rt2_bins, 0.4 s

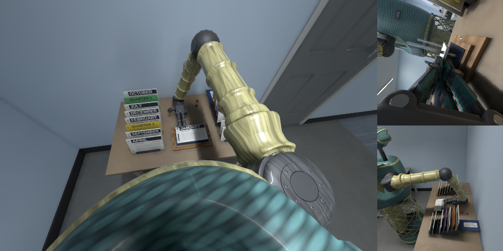R 562 -249 793, -93 36 -6, 6 -3 -100, 5. Base. Head -30 54. Camera 114 -37 1477, 51 -29 -81, -50 -87 0

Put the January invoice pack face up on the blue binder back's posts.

0 130 123 128 128 128 128 210 128 128 128 128 128
